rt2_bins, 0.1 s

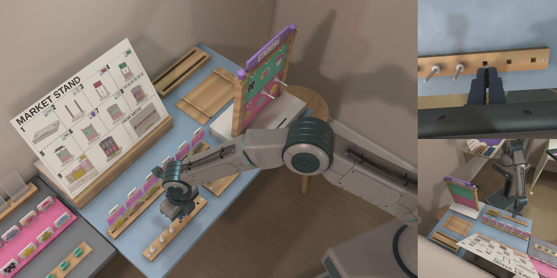R 457 505 58, 1 1 -100, 45 -89 0, 4. Base. Camera -56 643 1218, 52 -23 -83, -40 -92 1

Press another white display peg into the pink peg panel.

0 132 113 134 134 121 137 255 128 128 128
